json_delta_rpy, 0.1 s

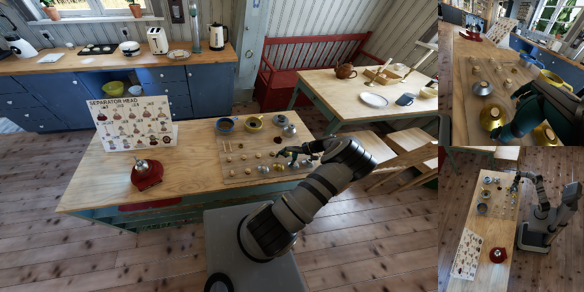R 377 -255 64, -24 35 -91, 81 59 2, 44, tips 13 1 104, 12 78 105, 5 36 62. Base. Head -8 52. Camera 14 147 725, 61 -9 -79, -15 -99 0

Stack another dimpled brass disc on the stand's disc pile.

{}
